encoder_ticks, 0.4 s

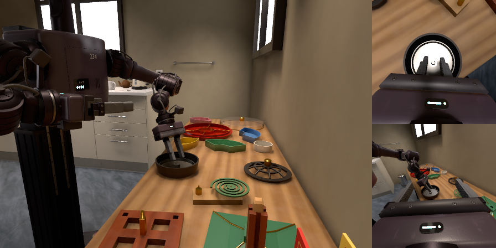R joints -20 48 40 125 -66 42 -129, 392 -219 282, 33 94 -9, 95 -33 2, 110. L joints 63 45 -77 123 -69 -38 -58, 441 64 55, 42 -26 -87, -52 -86 0, 29. Torso joints 663. Base. Camera 723 -651 363, -32 92 -24, 94 33 0
1817,2592,2509,3475,1297,2524,575,110,2759,2564,1177,3448,1266,1612,1391,29,663,0,0,2048

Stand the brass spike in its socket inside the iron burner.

1817,2592,2509,3475,1297,2524,574,110,2934,2392,1078,3319,1226,1663,1557,30,663,0,0,2048
